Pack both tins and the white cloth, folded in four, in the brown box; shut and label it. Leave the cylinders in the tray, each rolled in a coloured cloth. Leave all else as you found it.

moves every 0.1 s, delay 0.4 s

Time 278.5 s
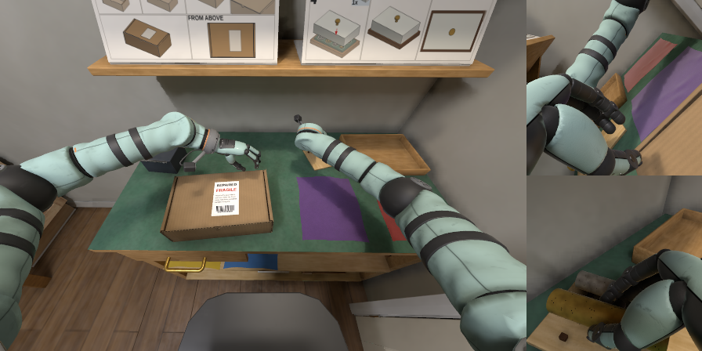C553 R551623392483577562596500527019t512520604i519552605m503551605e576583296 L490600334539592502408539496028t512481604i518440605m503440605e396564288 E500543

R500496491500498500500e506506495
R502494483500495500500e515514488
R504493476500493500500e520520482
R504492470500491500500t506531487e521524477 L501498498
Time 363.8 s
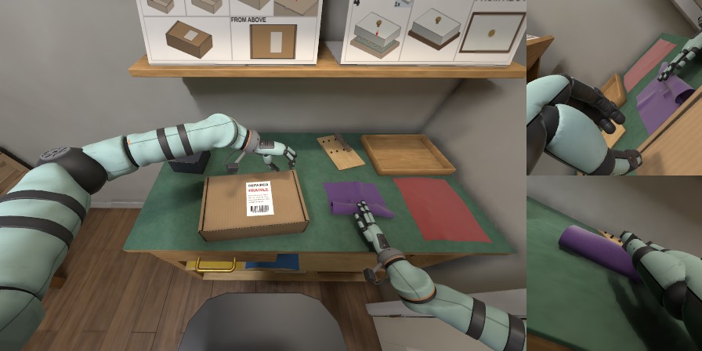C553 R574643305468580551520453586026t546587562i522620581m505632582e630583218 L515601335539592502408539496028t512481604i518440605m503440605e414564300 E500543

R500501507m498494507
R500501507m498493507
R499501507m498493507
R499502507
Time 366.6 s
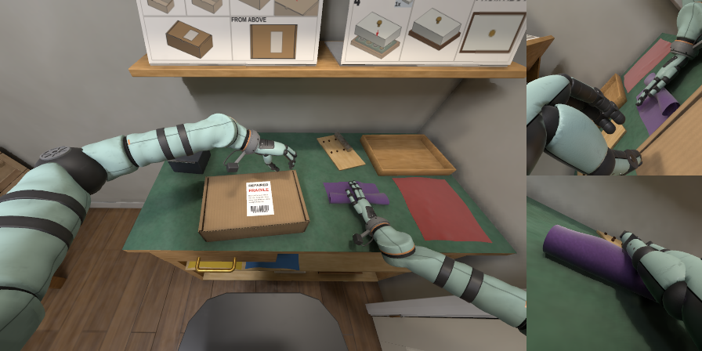C553 R575643326469580551519453586025t546587562i522620581m503629585e627588232 L515601335539592502408539496028t512481604i518440605m503440605e414564299 E500543

R500500507
R500501508
R500501508m499498502
R500500507
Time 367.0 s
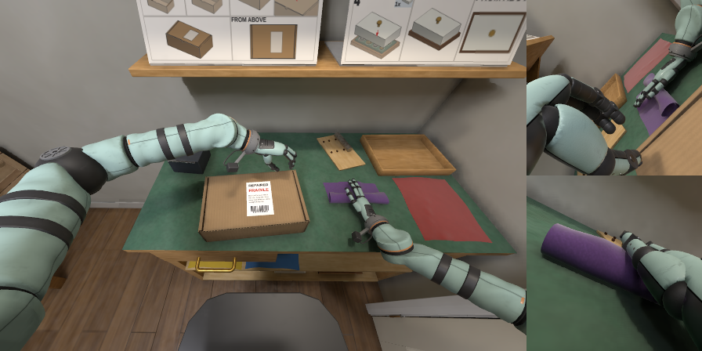C553 R575643328469580551519453586026t546587562i522620581m504630584e627589234 L515601335539592502408539496028t512481604i518440605m503440605e414564299 E500543

R500500507
R499501507
R499502507
R500502508m501501499
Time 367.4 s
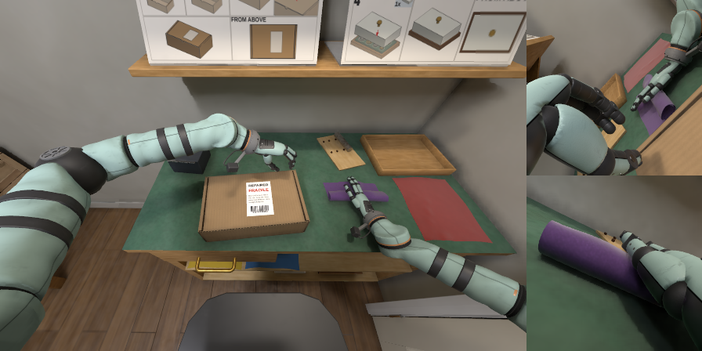C553 R575643332469580551519453586024t547587562i522620581m503628586e626589236 L515601335539592502408539496028t512481604i518440605m503440605e414564299 E500543

R500502508
R500501508
R499501508
R499502508
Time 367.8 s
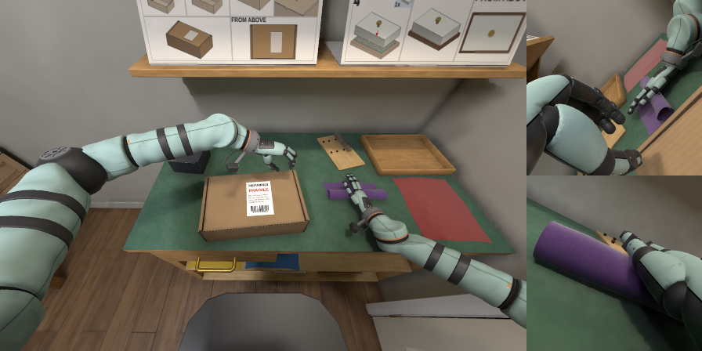C553 R575643335469580551519453586024t547587562i522620581m503628587e625590239 L515601335539592502408539496028t512481604i518440605m503440605e414564300 E500543

R500502508
R500502509
R500502509
R500502508
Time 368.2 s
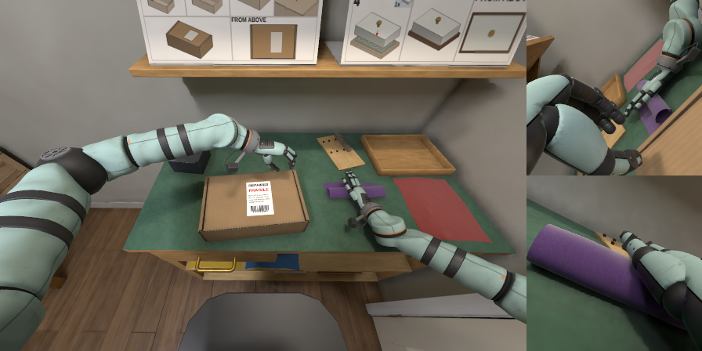C553 R575643339469580551519453586025t547587562i522620581m504629586e625590242 L515601335539592502408539496028t512481604i518440605m503440605e414564300 E500543

R500502508
R500502508
R499502508
R499501507
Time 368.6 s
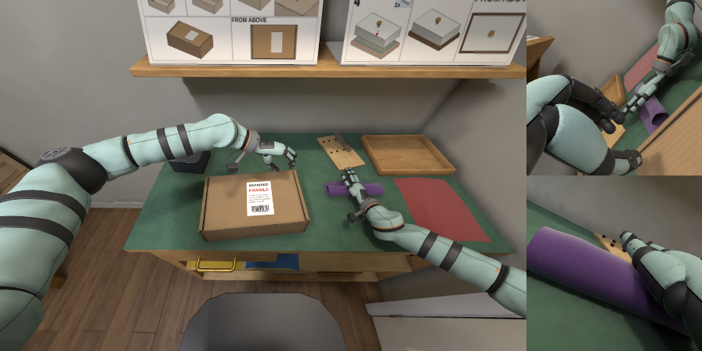C553 R575642342469581550519453586025t547587562i522620581m504629586e624590245 L516601335539592502408539496028t512481604i518440605m503440605e415564300 E500543

R499501507
R499501508
R500500508
R500500507
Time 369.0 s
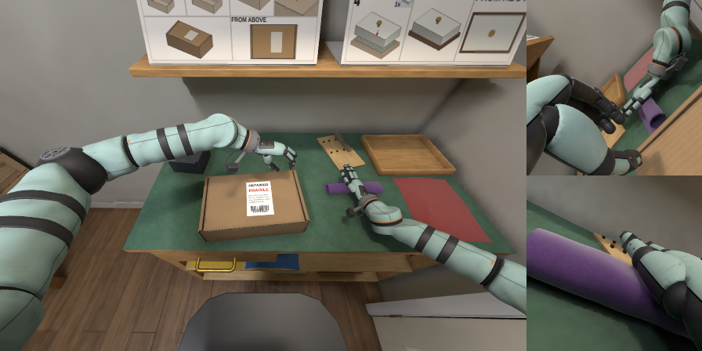C553 R575642345469581550519454587025t547587562i522620581m504629586e623590247 L515601335539592502408539496028t512481604i518440605m503440605e414564299 E500543

R500500507
R500501508
R500500508t499500500
R500500507
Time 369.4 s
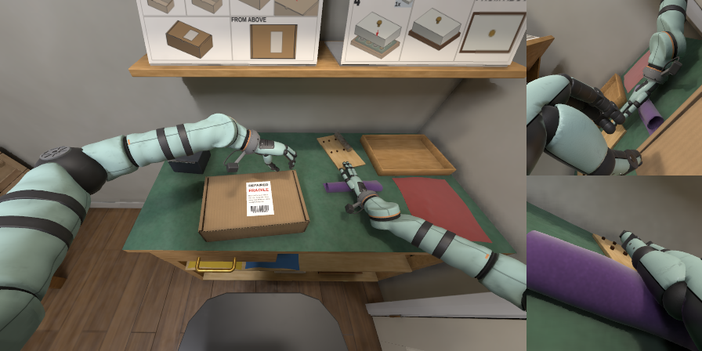C553 R575642349468581550519454587025t547587562i522620581m504629586e622590249 L515601335539592502408539496028t512481604i518440605m503440605e414564299 E500543

R500501507t498500500
R500500504t498501500
Rt496501500
hold
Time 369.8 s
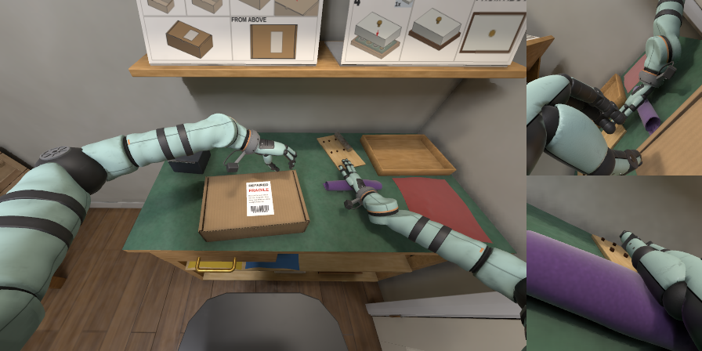C553 R575642352468581550519454587025t546587562i522620581m504629586e621590252 L515601335539592502408539496028t512481604i518440605m503440605e414564299 E500543

Rt496501500
Rt498500500
R500495500
R500488499500500500500
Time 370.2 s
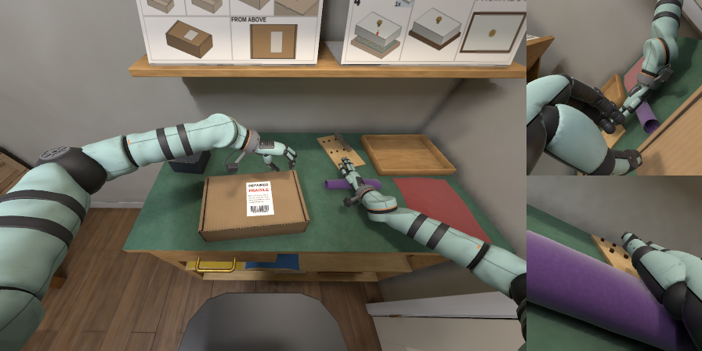C553 R575642353468581550519454587024t543588562i522620581m504629586e621590253 L515601335539592502408539496028t512481604i518440605m503440605e414564299 E500543

R500480497498499497500t502500501
R501476494495498494500t504500501
R502475492492497491500t504499500
R502477491490497490500t503499500
R503480491488497490500t501500500
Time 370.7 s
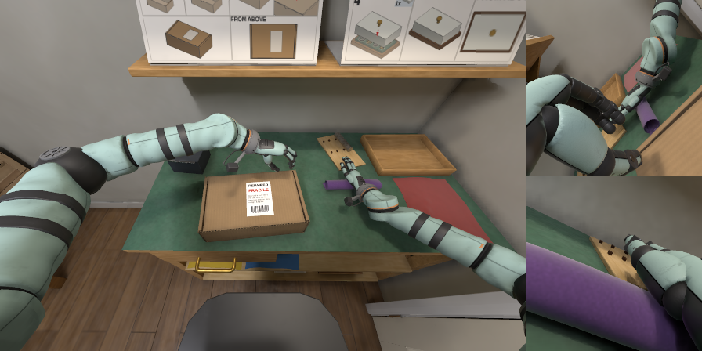C553 R575639353469581549519455587024t541588562i522620581m504629586e623585253 L515601335539592502408539496028t512481604i518440605m503440605e414564299 E500543

R504482491487497490500t495502500
R504484492487498490500t497501500
R503486493487498490500t501500500
R502487493487498491500
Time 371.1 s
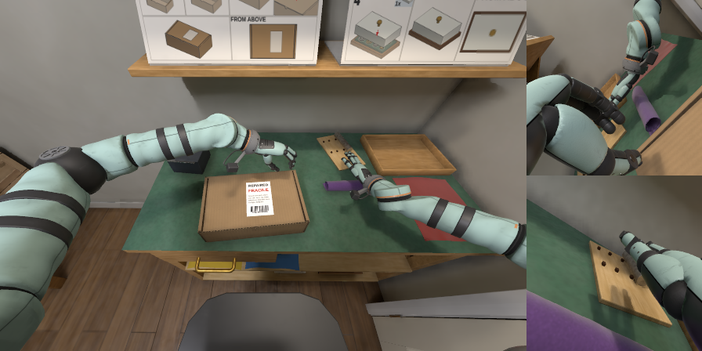C553 R577629349479590538510464593025t547587563i522620581m504629586e628568258 L515601335539592502408539496028t512481604i518440605m503440605e414564299 E500543

R502488493488498492500
R502490495491498494500
R501493497493499496500
R500496498
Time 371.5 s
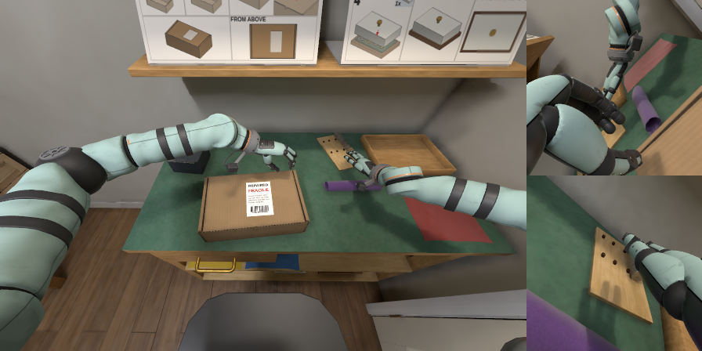C553 R579624346492598519503481598024t545588563i522620581m504629586e627555263 L515601335539592502408539496028t512481604i518440605m503440605e414564299 E500543

R499497499499500499500
R499498499
hold
hold
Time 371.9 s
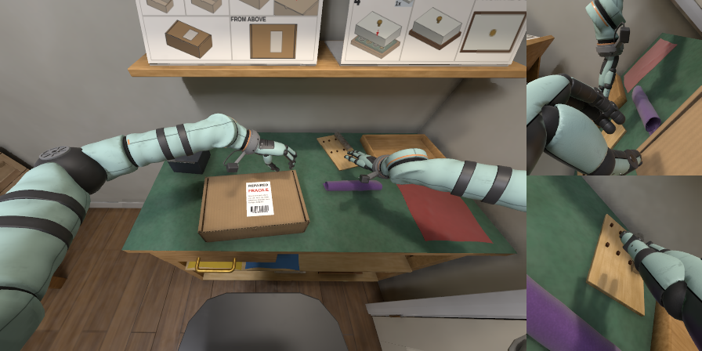C553 R580621344499600506500494600025t547587563i522620581m504629586e627551265 L515601335539592502408539496028t512481604i518440605m503440605e414564299 E500543

Rt509493504i499496505m500498502
Rt519472517i498487513m500489509
Rt512447532i496478518m500478515
Rt485427538i496477517m500470515
Rt452424527m500475511
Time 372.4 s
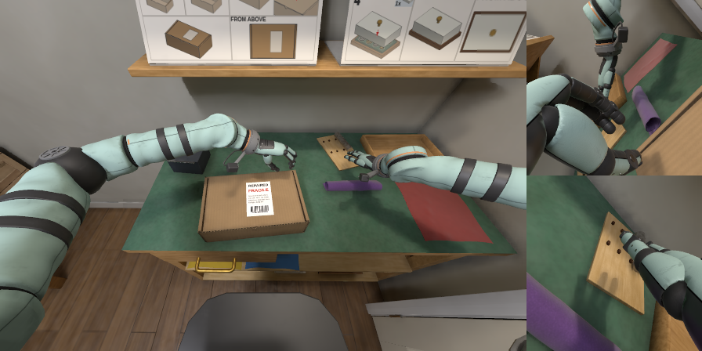C553 R580621344500600506500494600025t548587563i522620582m504628586e626551265 L515601335539592502408539496028t512481604i518440605m503440605e414564299 E500543

Rt456447513i499487506m500481505
Rt468470500
Rm500495501
Rt493495499
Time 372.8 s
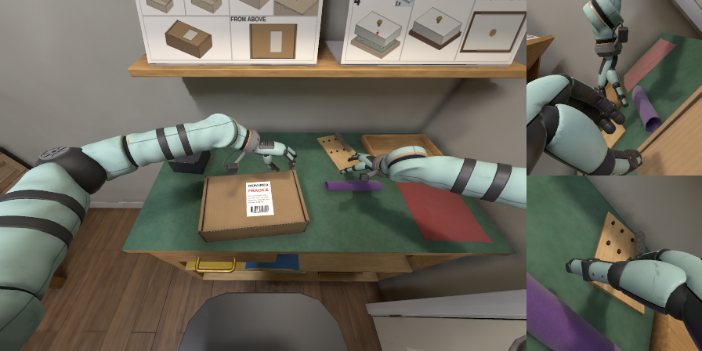C553 R580621344500600506500494600066t547520603i518597601m504600603e626551265 L515601335539592502408539496028t512481604i518440605m503440605e414564299 E500543

hold
Rt498499500
Rt499502500i500497501m500497500
R499500498t500505501i500495502m500499500e498498504
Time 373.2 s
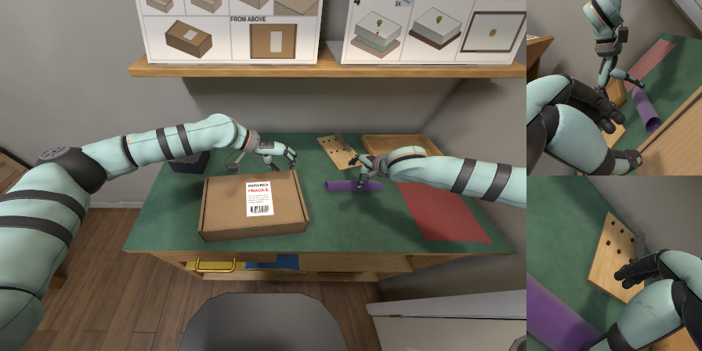C553 R580621344500600506500494600081t515490603i518589604m504590605e626551265 L515601335539592502408539496028t512481604i518440605m503440605e414564299 E500543

R499501497499499500500t500510503i500490503m500497501e499499502
R499502496499498500500t500505501i500493501m500496500e498501503
R499504495499498500500t500505501i500493500m500493500e498502503
R498505495498499500500t500507500i500493499m500489500
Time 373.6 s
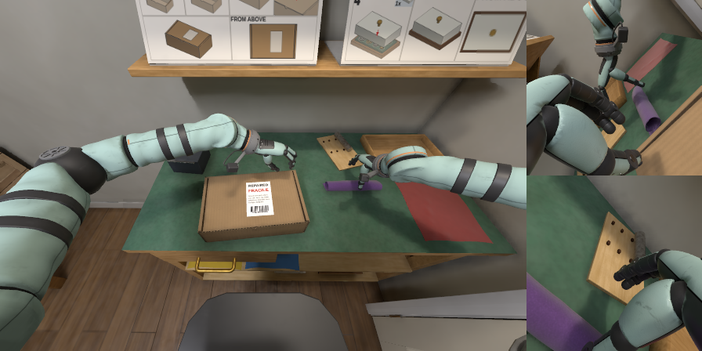C553 R580621343500600506500494600081t513491603i518587605m504588605e626551265 L515600335539592502408539496028t512481604i518440605m503440605e414564299 E500543

R499506496498499500500t500509500i500497499m500488500
R499508497i500497500m500489500
R499508497500499500500t499504498i500496500m500495500
R499509497t499505499i500495500m500495500
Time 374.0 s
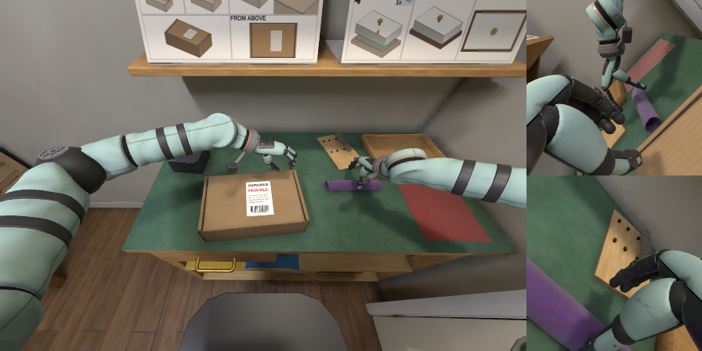C553 R580623342500600504497496600069t513498606i518577606m504582605e626551265 L515600334539592502408539496028t512481604i518440605m503440605e414563299 E500543

R499510498t500502500
R499509499t500501500i500499500m500499500
R499508499t501509499i500494499m500496499
R499507499t500500499i500498500m499499500
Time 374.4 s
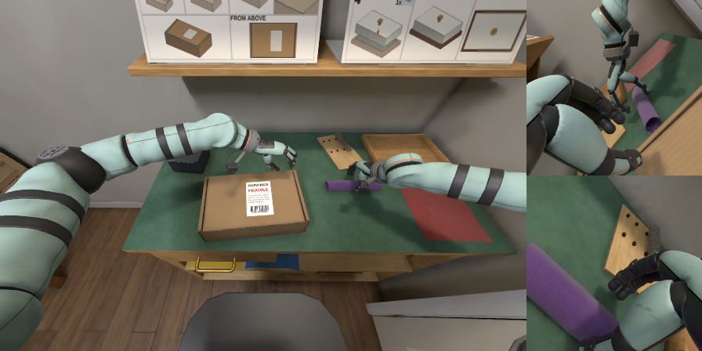C553 R580628341499600503496497600053t513507605i518572606m504572605e626553265 L515600334539592502408539496028t512481604i518440605m503440605e414563299 E500543

R499504499t500503500i500497500m500497500
R499501499t500497500i500501500m500501500
Ri500501500
Rt500499500m500501500
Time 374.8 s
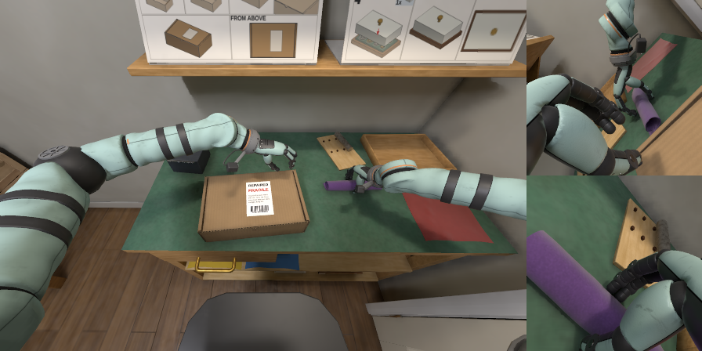C553 R580632341499600503496497600043t513512604i518567605m504568605e626556266 L515600334539592502408539496028t512481604i518440605m503440605e414563299 E500543

hold
Rt500503500i500498500m500498500
Rt500506500i500495500m500495500
hold
Ri500495500m500495500
Rt500504500i500495500m500495500
Ri500495500m500495500
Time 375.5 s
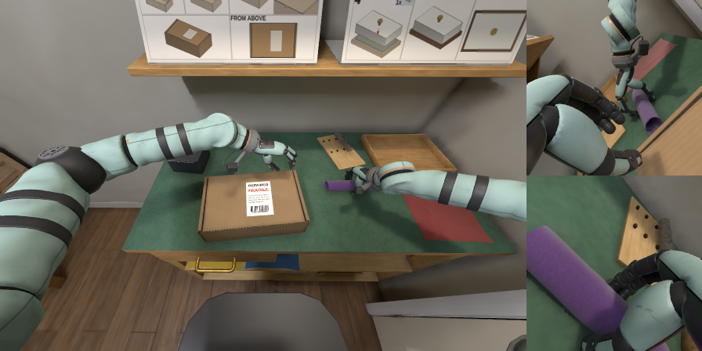C553 R580633341499600503496497600044t513511604i518568605m504568605e626556266 L515600334539592502408539496028t512481604i518440605m503440605e414563299 E500543

Rt500504500i500495500m500495500
Rt500504500i500495500m500495500
Ri500495500m500495500
Rt500504500i500495500m500495500
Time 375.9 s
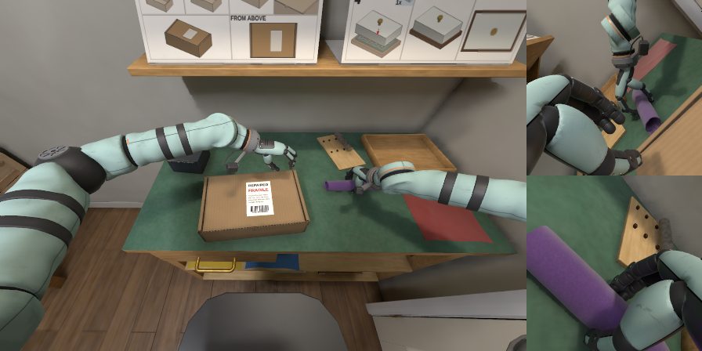C553 R580633341499600503496497600033t513516604i518561605m504562605e626556266 L515600334539592502408539496028t512481604i518440605m503440605e414563299 E500543

Rt500504500i500495500m500495500
Rt500505500i500494500m500495500
Rt500501500i500494500m500494500
Ri500493499m500493499
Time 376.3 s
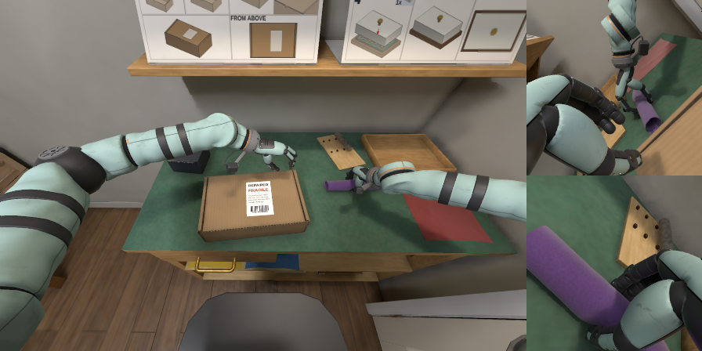C553 R580633341499600503496497600025t513519605i518556605m504557605e626556266 L515600334539592502408539496028t512481604i518440605m503440605e414563299 E500543

Ri500491499m500493499
Ri500491499m500492499
Rm500493499
Ri499497499
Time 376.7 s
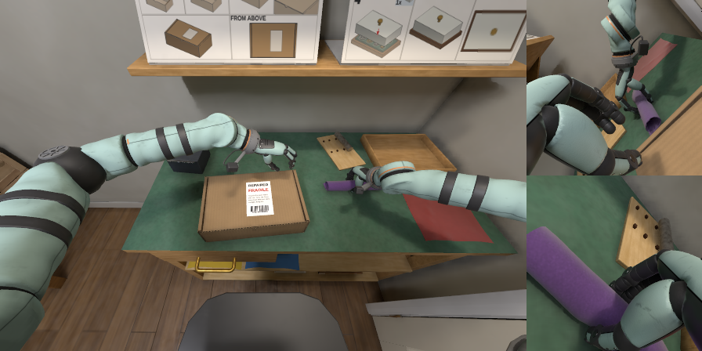C553 R580633341499600503496497600024t513517605i518554606m504554607e626556266 L515600334539592502408539496028t512481604i518440605m503440605e414563299 E500543

Rt501515497i499490496m500495497
Rt501525494i498485494m500492496
Rt502532490i498480491m500490494
hold
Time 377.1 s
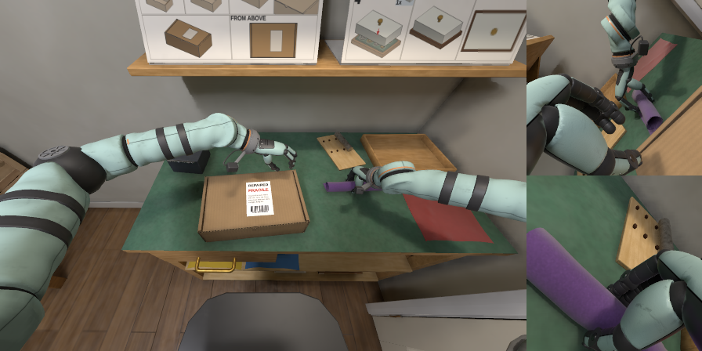C553 R580633341499600503496497600023t513514605i519549607m504549607e626556266 L515600334539592502408539496028t512481604i518440605m503440605e414563299 E500543

hold
Ri497481492
hold
Rt503530491m501489495
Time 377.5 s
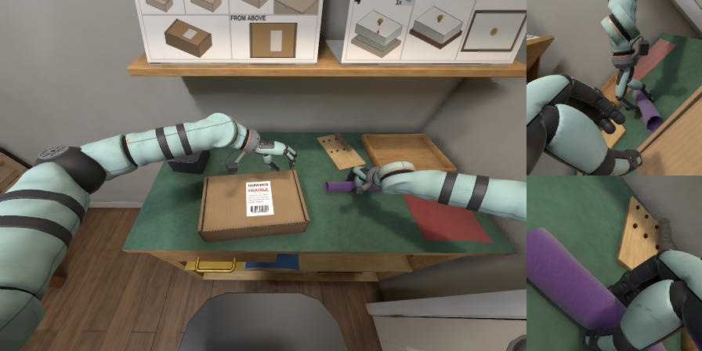C553 R580633341499600503496497600020t513516605i519548606m503549606e626556266 L515600334539592502408539496028t512481604i518440605m503440605e414563299 E500543

hold
Ri497480491
R499496499m502488495
R499493499
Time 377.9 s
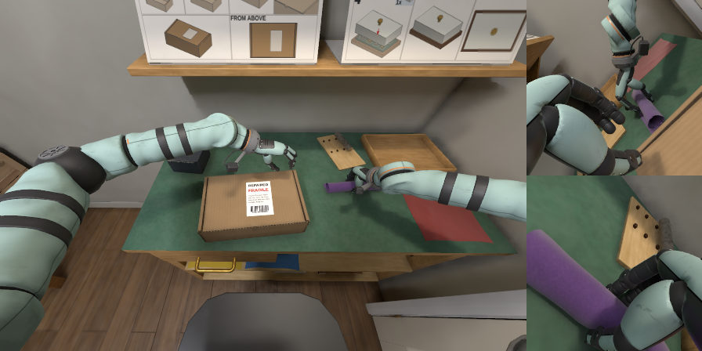C553 R580633341499600503496497600020t512516605i519548606m502550606e626556266 L515600334539592502408539496028t512481604i518440605m503440605e414563299 E500543

R499489499
R500487498501500499500
R500486499
R501487499
